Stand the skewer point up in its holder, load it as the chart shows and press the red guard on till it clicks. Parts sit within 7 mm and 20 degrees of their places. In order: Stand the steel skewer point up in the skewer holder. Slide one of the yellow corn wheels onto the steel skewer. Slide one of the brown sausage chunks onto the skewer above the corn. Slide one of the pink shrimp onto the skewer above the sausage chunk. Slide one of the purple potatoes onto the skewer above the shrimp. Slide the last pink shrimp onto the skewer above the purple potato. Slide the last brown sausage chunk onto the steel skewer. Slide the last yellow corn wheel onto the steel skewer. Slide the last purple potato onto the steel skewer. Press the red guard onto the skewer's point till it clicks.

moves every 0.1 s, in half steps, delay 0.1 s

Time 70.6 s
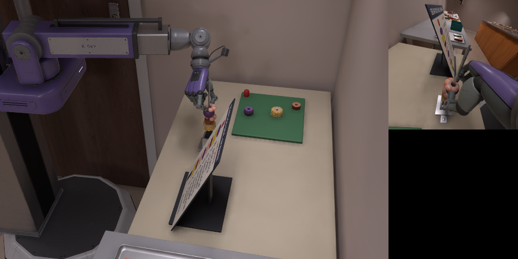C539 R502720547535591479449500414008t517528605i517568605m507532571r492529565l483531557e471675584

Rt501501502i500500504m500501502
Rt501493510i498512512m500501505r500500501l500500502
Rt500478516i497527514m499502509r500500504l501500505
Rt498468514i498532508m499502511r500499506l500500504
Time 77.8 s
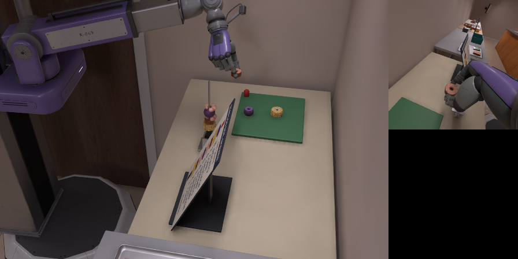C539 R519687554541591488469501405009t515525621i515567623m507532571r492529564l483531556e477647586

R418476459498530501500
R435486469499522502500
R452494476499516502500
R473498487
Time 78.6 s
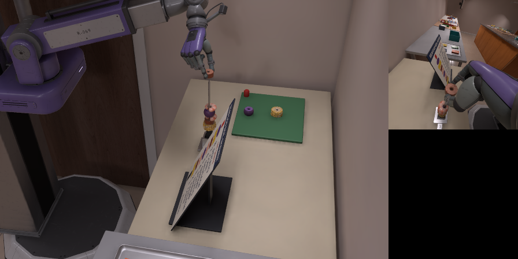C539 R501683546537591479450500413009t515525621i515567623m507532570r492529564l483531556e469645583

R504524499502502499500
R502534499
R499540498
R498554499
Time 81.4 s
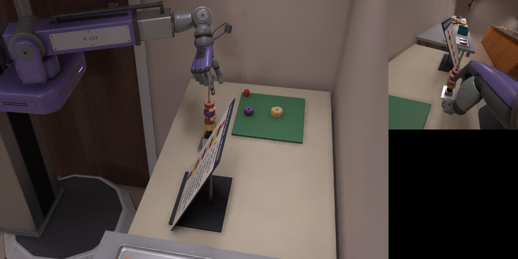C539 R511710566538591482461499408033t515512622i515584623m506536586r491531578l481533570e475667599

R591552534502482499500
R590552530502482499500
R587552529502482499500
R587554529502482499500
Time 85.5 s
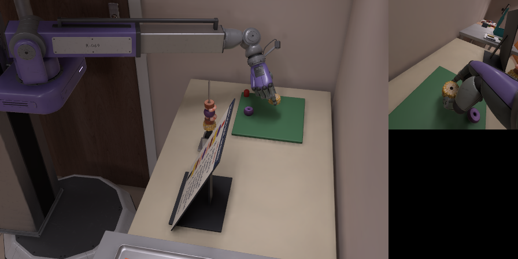C539 R558730580541591495489500401019t515519622i515572623m507532576r492528569l483530559e513684607

R437418456500508500500m500500496r500500496l501501498
R435420454500508500500
R433424455500510500500t501513497m500500497r500500497
R433424455500510500500
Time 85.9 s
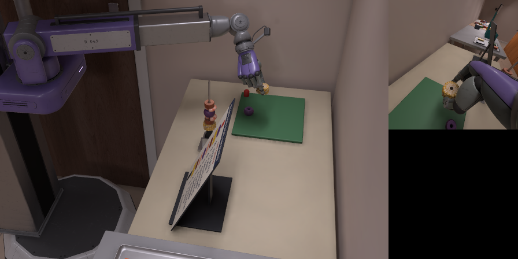C539 R545714571541591493482501402019t515518622i515572623m507532572r492528566l484531557e501669600

R432424453498508501500
R433426455498508501500
R433428455500510500500
R428428452500510500500
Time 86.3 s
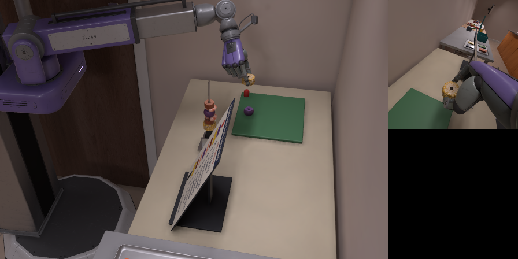C539 R531698562541591491476500403019t515518622i515572623m507532570r492528565l484531556e489656593

R426430452498508501500
R424436451498508501500
R422446452500510500500
R420460454500510500500
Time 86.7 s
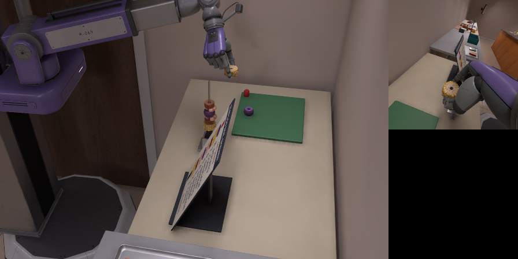C539 R515685552540591488470500404019t515518622i515572623m507532570r492528565l484531556e475646585

R426476459500508500500
R441492467500506500500t500513497m500501499r500501498
R458502477500506500500
R478504490
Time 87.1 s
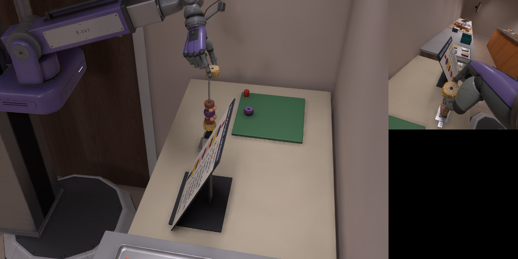C539 R503682546540591487466501406019t515518622i515572623m507532570r492528565l484531556e465644581

R493502496
hold
hold
hold
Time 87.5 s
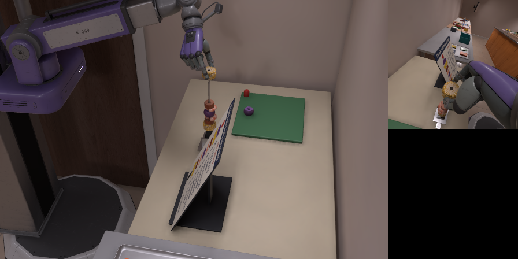C539 R501683545539591486465500406019t515518622i515572623m507532570r492529565l484531556e464644580

hold
hold
R498500499
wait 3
R499510498501500502500
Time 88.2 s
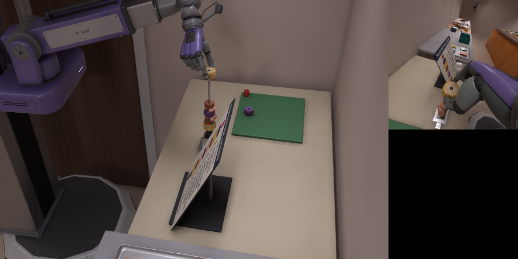C539 R501683545539591486465500406019t515518622i515572623m507532570r492529565l484531556e463645580

R499522498
R499530498
R499534498
R498546499
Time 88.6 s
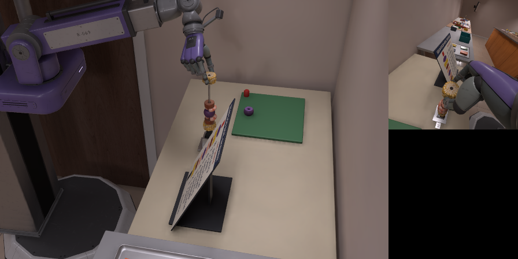C539 R501688545538591486465500406019t515518622i515572623m507532570r492529565l484531556e464648580

R498556499
R498564501
R498564501t501509499i501490499
R498552499t500503500i500497500r500500499
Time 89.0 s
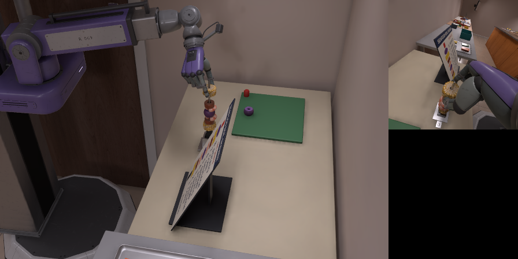C539 R501702545538591486465500406019t515518622i515572623m507532570r492529565l484531556e464660580

R498534499t500499500i500501500r500499500l499500500
R498518499r499500500l499500500
Rt500499500r500500499l501500500
Ri500501500r500501500l501500500
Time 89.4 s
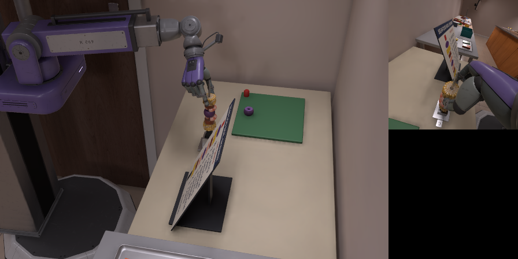C539 R501707545539591486465500406022t515517622i515574623m507533570r492528565l483531556e463664580

Rt500497500i500503500
Rt500494500i500509500m500500504r500500503l500500502
Rt500491500i500511500m500501507r500499505l499500508
Rt500494500m499502513r499502509l500499509
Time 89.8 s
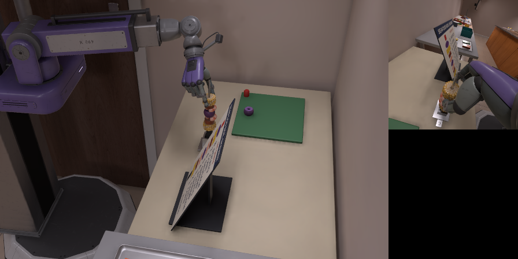C539 R501707545538591486465500406032t515511622i515582623m507533573r492528568l483531559e463664580

R496496499t500498500m499502511r499502507l499501509
R485486504t500501500m499503508r499502505l500501503
R472474510m500501503r500501503l500501502
R460468528500498500500m500501503r500501503l500501502
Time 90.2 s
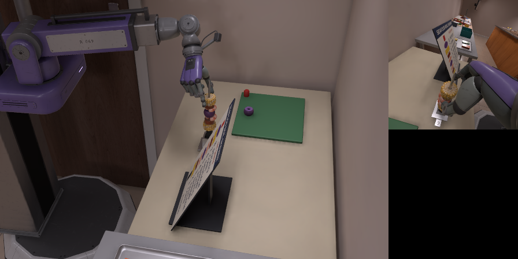C539 R499705546538591486465500406037t515509622i515586623m506535584r491531576l482531566e461662581

R457474548501496502500m500501502l500501505
R478502569501492502500m500501502
R509530581502490501500t500501500i500498500
R539552578502488501500t500504500i500495500
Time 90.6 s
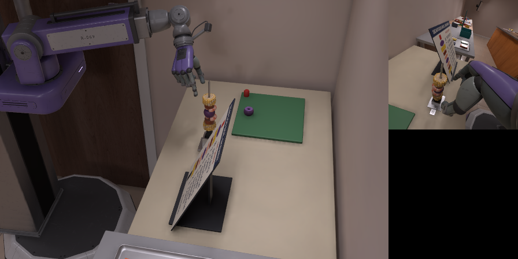C539 R495705560538592488470500405037t515509622i515585623m506536587r491532579l482532570e456662591

R559558566502486501500i500496500
R569560553502486501500
R572560548502486501500t500502500
R573562546502486499500t500499500i500497500
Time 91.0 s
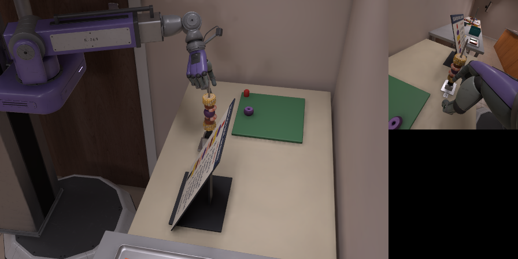C539 R509718572538592493479501402031t515513622i515581623m506536587r491532579l482532570e467672600

R575564543500486500500t501504499i501493500m500499498r500499497l500500499
R576566541500488500500t500501500i500501500m499500500r500500499l500500501
R576566539500488500500i500503500m500500501
R566560535500490500500m500501501
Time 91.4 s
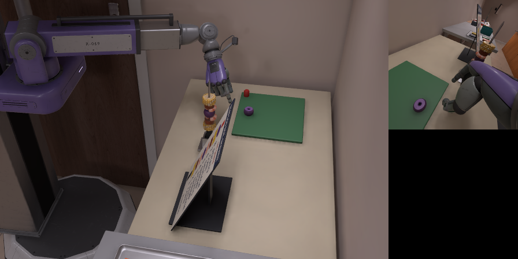C539 R525732581538592495488500401028t515515622i515580623m506536587r491532578l482532570e481684607

R557554532499492498500
R542544523501494498500
R527532515
R512514507
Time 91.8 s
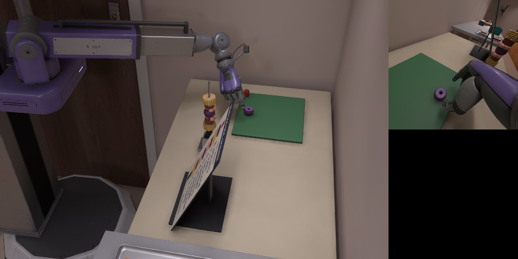C539 R535742587539592497492500400030t515514622i515581623m506537587r491532578l482532570e490693612

hold
hold
hold
hold
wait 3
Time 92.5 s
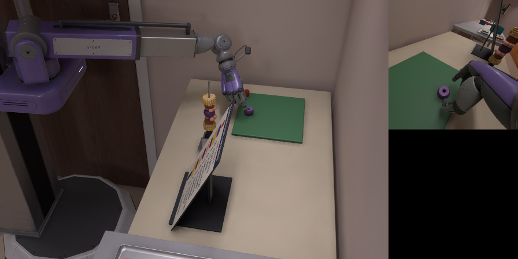C539 R536743587539592497492500400030t515514622i515581623m506537587r491532578l482532570e490694612

hold
R503508497
R507518496498500501500
R511528495
R513530496t500502500i499496500
R512526497t500506500i499493500
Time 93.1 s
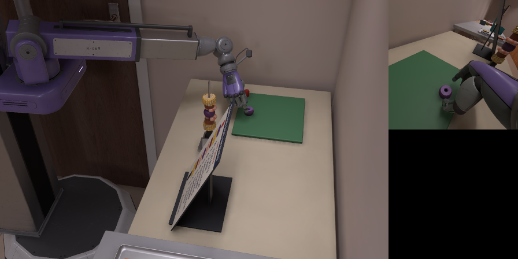C539 R538748587539592496492499400030t515514622i515581623m506537587r491532578l482532570e493699612

R508520498t500509500i500490500
R504510499t500509500i500489500
Ri500496500
Rt500495500
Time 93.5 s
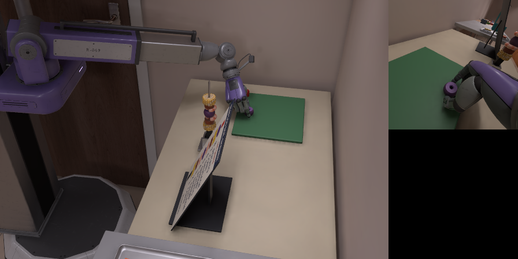C539 R539751587539592496492499400018t515522622i515572623m506537587r491532578l482532570e494701612

Rt501500499i501494499m500499498r500499498l501500499
Rt501505498i502489499m500498496r500499496l501499497
Rt501509498i502489498m500498496l502499496
R498494499t501513497i501490498m500498496r500499496l502499496
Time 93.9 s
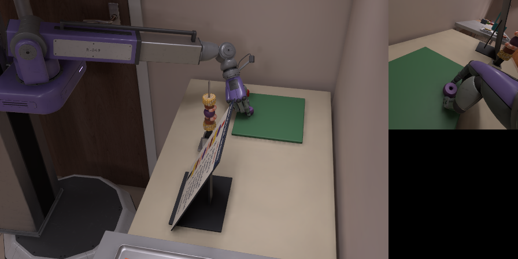C539 R539751587539592496492499400017t515520622i516568623m506535584r492531576l482531568e494701612

R498480499t501514497i501487498m500498496r500499496l502500496
R497460497m500499496r500499496l501499496
R493438491m500499496r500499496l501499496
R487420483500502500500t501512498m501499496r500499496l501499496
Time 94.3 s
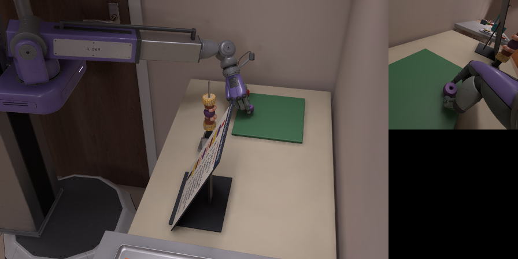C539 R539746586539592496492499400015t515520622i515568623m506533579r492530572l483530563e494695611

R477410471500506500500m501499496r500499496
R468410461502508499500t501513497m500499496r500499496
R462410453500508500500i501489498m500499496r500499496l500501499
R459412449500510500500
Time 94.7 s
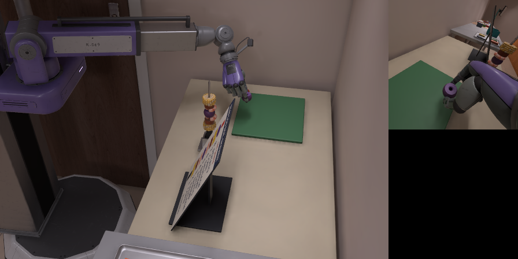C539 R534728580538592496488500401015t515519622i515566623m507532575r492529568l484529559e489679606

R459412449499510498500m500500497r500500496l500501499
R458412448499510498500
R456414448498510501500
R456418448498510501500
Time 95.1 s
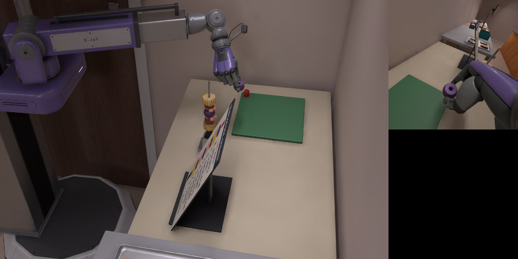C539 R525709570539592493481500402015t515519622i515566623m507532571r492528565l483530557e482664598

R454418449498510501500
R454416447499510498500
R451422445499510498500
R448428442498510501500
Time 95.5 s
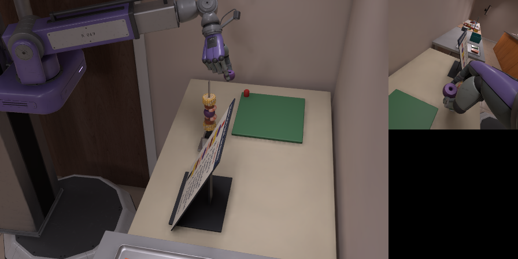C539 R516692559538592490475500403015t515519622i515566623m507532571r492528565l483531557e474650590

R446442443498512501500
R447462446500512500500
R454486457500508500500
R466500468500504500500
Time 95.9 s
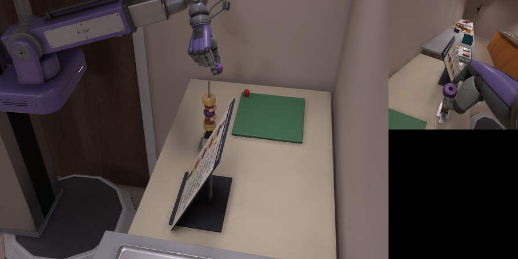C539 R506682549537592487468500405015t515519622i515566623m507532571r492528565l483531557e468643583

R482504482
R494502493500502500500
hold
hold
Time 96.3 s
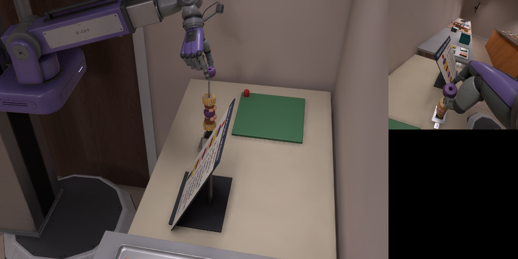C539 R501682545537592487466500406015t515519622i515566623m507532571r492528565l483531557e464644580

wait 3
R500498500
hold
hold
R498500499
hold
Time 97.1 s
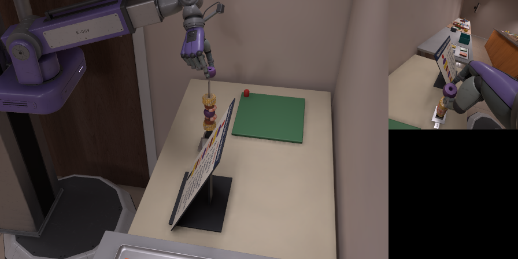C539 R502683545537592486466500406015t515519622i515566623m507532571r492528565l483531557e465644580

R498506499
R495516497
R493528496
R495536495
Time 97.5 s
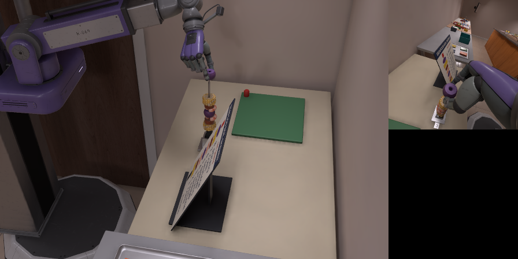C539 R501685545537592486466500406015t515519622i515566623m507532571r492528565l483531557e464645580

R498546499t502514497m500500498r500501497
R498556499
R498556499t501507499i501495499m500500499r500500499
R498548499t499500500i500501500m500500501r500499501
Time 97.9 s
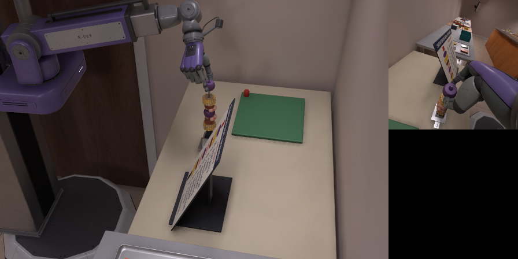C539 R501697545537592486466500406016t515519622i515567623m507532570r492529564l483531557e463656580

R498530499t500499500
R498514499
Rt500499500i500501500
hold
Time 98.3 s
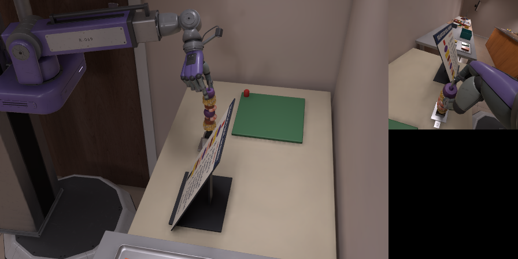C539 R501702545537592486466500406018t515517622i515568623m507532571r493528566l483530557e463660580

Rt500495500i500505500m500500501
Rt500493500i500511500m500502505r499501505l500499504
Rt500492500i500514500m500502507r499501506l499501508
Rt500492500i500512500r499500505l499501506
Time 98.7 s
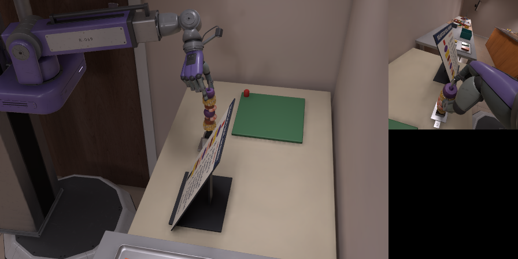C539 R501702545537592486466500406031t515511622i515578623m507534575r492529570l483530561e463660580

Rt500496500m499502509r499502506l500501504
R492492502t500499500m499502509r500502505l500502504
R481480505t500502500r500502505l500502504
R468468518t500503500l500501505
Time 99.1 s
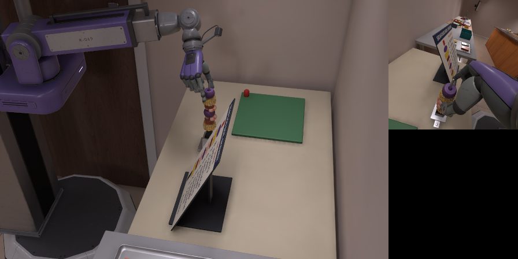C539 R499700545537592486466500406038t515507622i515585623m506536585r491531576l482532567e462658580

R458462535501498502500l500500504
R471474558499492502500m500500501
R498498580499486502500
R524522591501482502500t500502499i500496500
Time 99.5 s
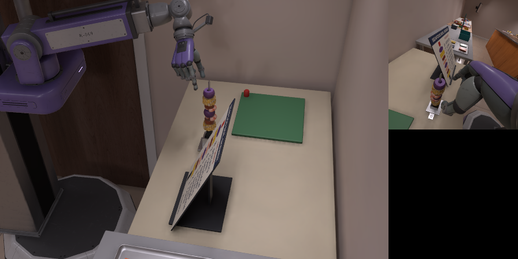C539 R494695557537592487471499404036t515510622i515585623m506536587r491531578l482532570e456655590

R542538588501482502500t500505499i500493500
R548548582500480500500t500508500i500490500
R551552575502480499500t500509500i500494500
R552554573502480499500t500508500i500495500
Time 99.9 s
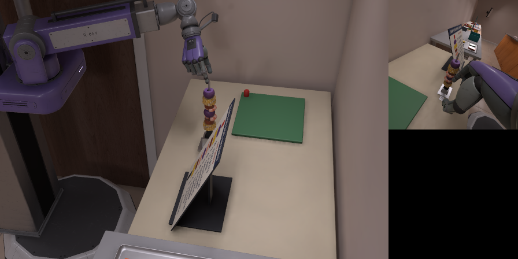C539 R504705575537592492484498401024t515517622i515576623m506536587r491531578l482532570e462662603

R554556572502480499500t500496500
R553556570504480499500t500500499i500493499m500499497r500500497l501500498
R553556568504480499500t500497500i500499500m500501500r500500499l500500501
R553558568502478499500t500502500m500501501
